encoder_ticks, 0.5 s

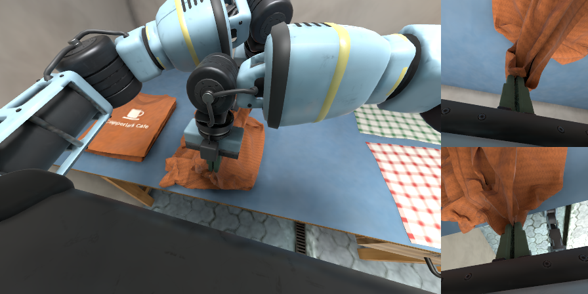R joints 135 1 -99 99 -68 79 94, 366 78 924, -14 0 -99, -1 -100 0, 3. L joints 122 12 -77 79 65 -93 -116, 636 25 999, 44 0 -90, 0 100 0, 3. Torso joints 364. Base. Head 14 54. Camera 200 18 1255, 56 14 -81, 25 -97 0
3587,2060,926,3170,1278,2946,3117,3,3437,2179,1176,2947,2790,992,728,3,364,0,0,2048,2211,2668

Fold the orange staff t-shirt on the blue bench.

3587,2062,926,3172,1278,2945,3117,0,3438,2178,1175,2946,2790,991,728,1,364,14,-57,2035,2211,2666
